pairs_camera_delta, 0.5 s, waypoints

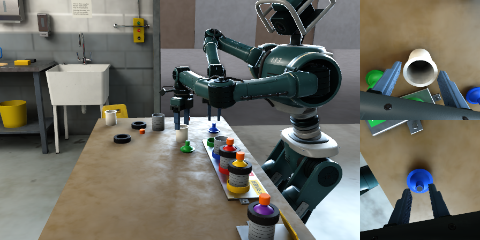R 154 -9 1486, 0 96 29, -100 -1 3, 30. L 8 18 1373, 0 95 30, 50 -26 83, 65. Base. Camera 490, 1 -96 -29

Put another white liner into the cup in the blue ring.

R: position x=+0 y=+0 z=+0 rotation rx=-0.1 ry=+0.0 rz=+0.1 | L: rotation rx=+0.0 ry=+0.0 rz=+0.0 grip=-7
